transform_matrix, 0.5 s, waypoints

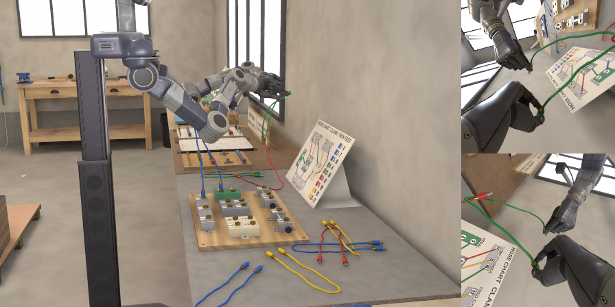R 640 101 1224, 88 -20 -43, 25 97 7, 2, tips 12 35 124, 16 58 126, 6 45 63, -10 43 56, -22 41 51. L 702 247 1226, 86 -28 -42, 27 96 -9, 2, tips 12 -34 124, 16 -58 126, 7 -45 63, -10 -43 56, -22 -42 51. Base. Camera 123 -1955 1524, 14 96 -25, 99 -15 -1
right matrix: -0.398 0.250 0.883 0.640 0.168 0.966 -0.197 0.101 -0.902 0.070 -0.427 1.224; gripper: 0.002; thumb: 0.012 0.035 0.124; index: 0.016 0.058 0.126; middle: 0.006 0.045 0.063; ring: -0.010 0.043 0.056; little: -0.022 0.041 0.051
left matrix: -0.428 0.269 0.862 0.702 0.037 0.959 -0.281 0.247 -0.903 -0.088 -0.421 1.226; gripper: 0.002; thumb: 0.012 -0.034 0.124; index: 0.016 -0.058 0.126; middle: 0.007 -0.045 0.063; ring: -0.010 -0.043 0.056; little: -0.022 -0.042 0.051
base: 0.000 0.000 0.000

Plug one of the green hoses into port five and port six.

right matrix: -0.183 0.400 0.898 0.610 0.146 0.915 -0.377 0.102 -0.972 0.062 -0.226 1.297; gripper: 0.000; thumb: 0.017 0.053 0.118; index: 0.019 0.039 0.119; ring: -0.010 0.043 0.055; little: -0.021 0.041 0.052
left matrix: -0.231 0.443 0.866 0.711 0.022 0.893 -0.450 0.234 -0.973 -0.085 -0.216 1.299; gripper: 0.000; thumb: 0.015 -0.052 0.118; index: 0.019 -0.040 0.119; middle: 0.007 -0.045 0.062; ring: -0.011 -0.043 0.056; little: -0.021 -0.041 0.051
